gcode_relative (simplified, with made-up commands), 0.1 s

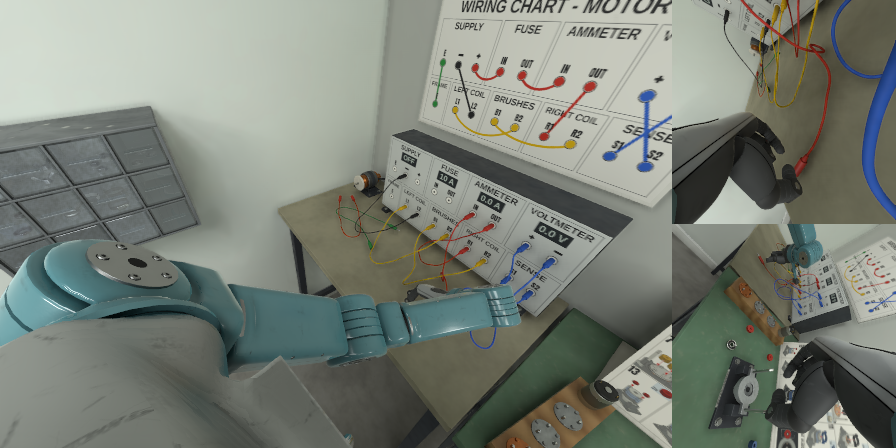R 376 -371 163, 30 -26 -92, 66 75 0, 11, tips 18 28 106, 17 66 108, 6 43 74. L 474 166 35, -37 17 -91, -42 -91 0, 10, tips 18 -29 106, 18 -65 107, 6 -43 74. Base. Head 46 40. Camera 97 61 633, 53 55 -65, 72 -70 0

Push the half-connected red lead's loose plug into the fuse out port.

T1 G91 G1 X0.0 Y0.0 Z0.0 A0.0 B0.0 C0.0 S11.3
T2 G91 G1 X-1.1 Y1.7 Z-4.5 A-0.2 B0.2 C-0.2 S10.2
